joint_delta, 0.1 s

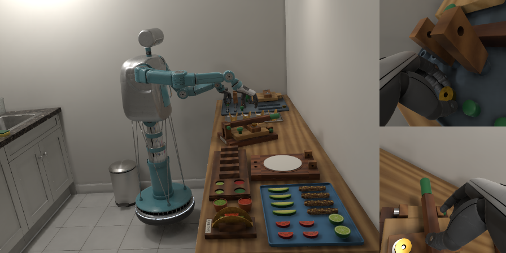R joints 89 35 -82 41 -102 52 -155, 703 -375 186, 4 16 -99, 97 -25 -1, 28, tips 14 17 124, 15 77 125, 6 43 74. L joints 31 12 -7 83 -18 -90 60, 546 363 19, 0 0 -100, -50 -86 0, 22, tips 16 -26 124, 24 -63 125, 6 -64 125. Torso joints 368. Base. Camera 643 -2323 734, -15 94 -31, 99 12 -11

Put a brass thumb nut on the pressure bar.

R500501500501500500501499t500500500m500500500 L503504503518505485486485t501491498i499504499m500506498
